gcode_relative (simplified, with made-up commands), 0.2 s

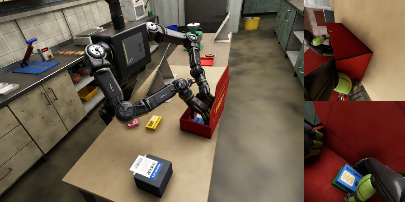R 499 -14 824, 1 0 -100, 100 9 1, 73, tips 14 2 125, 21 90 126, 4 90 125, -13 90 122, -28 92 108. L 505 166 807, 73 17 -66, -11 98 13, 6, tips 15 -36 124, 21 -57 124, 4 -57 124, -13 -54 122, -28 -56 109. Base. Camera 782 -686 1455, -55 62 -56, 80 59 -14

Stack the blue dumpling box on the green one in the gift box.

T1 G91 G1 X0.0 Y0.0 Z0.0 A0.0 B0.0 C0.0 S73.3
T1 M100 (thumb) 0.0 1.1 0.1
T1 M100 (index) 0.1 -1.4 0.2
T1 M100 (ring) 0.0 -1.1 0.2
T1 M100 (little) -0.4 -0.9 1.1
T2 G91 G1 X0.0 Y0.0 Z0.0 A0.0 B0.0 C0.0 S0.0
T2 M100 (thumb) -0.8 -0.1 0.7
